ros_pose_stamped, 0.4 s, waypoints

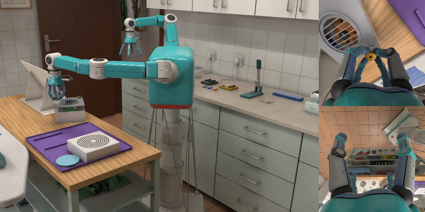R 326 -419 288, 0 0 -100, 0 100 0, 126, tips 0 -73 123, 72 0 123, 0 72 123, -72 0 123. L 625 220 147, 0 0 -100, -64 77 0, 21, tips 0 13 123, 15 0 123, 0 -21 122, -17 0 123. Base. Camera -89 1948 710, 8 -94 -32, -100 -9 1
right_pose: {position: {x: 0.3264, y: -0.4191, z: 0.2876}, orientation: {x: 0.001, y: -1.000, z: -0.001, w: 0.001}}
right_gripper: {position: 0.1261}
right_thumb: {thumb_x: 0.0000, thumb_y: -0.0726, thumb_z: 0.1232}
right_index: {index_x: 0.0724, index_y: 0.0000, index_z: 0.1233}
right_middle: {middle_x: 0.0000, middle_y: 0.0724, middle_z: 0.1233}
right_ring: {ring_x: -0.0724, ring_y: 0.0000, ring_z: 0.1233}
left_pose: {position: {x: 0.6245, y: 0.2200, z: 0.1465}, orientation: {x: -0.342, y: 0.940, z: 0.001, w: 0.000}}
left_gripper: {position: 0.0208}
left_thumb: {thumb_x: 0.0000, thumb_y: 0.0131, thumb_z: 0.1229}
left_index: {index_x: 0.0152, index_y: 0.0000, index_z: 0.1228}
left_middle: {middle_x: 0.0000, middle_y: -0.0212, middle_z: 0.1225}
left_ring: {ring_x: -0.0174, ring_y: 0.0000, ring_z: 0.1228}
base: {forward: 0.0000, left: 0.0000, turn_left: 0.000}

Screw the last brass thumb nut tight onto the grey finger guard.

right_pose: {position: {x: 0.3263, y: -0.4190, z: 0.2877}, orientation: {x: 0.001, y: -1.000, z: -0.001, w: 0.001}}
right_index: {index_x: 0.0723, index_y: 0.0000, index_z: 0.1233}
right_ring: {ring_x: -0.0723, ring_y: 0.0000, ring_z: 0.1233}
left_pose: {position: {x: 0.6213, y: 0.2231, z: 0.1205}, orientation: {x: -0.342, y: 0.940, z: 0.003, w: -0.004}}
left_gripper: {position: 0.0059}
left_thumb: {thumb_x: 0.0000, thumb_y: 0.0074, thumb_z: 0.1203}
left_index: {index_x: 0.0037, index_y: -0.0040, index_z: 0.1173}
left_middle: {middle_x: 0.0010, middle_y: -0.0042, middle_z: 0.1155}
left_ring: {ring_x: -0.0044, ring_y: -0.0040, ring_z: 0.1168}
base: {forward: -0.0001, left: 0.0000, turn_left: 0.001}
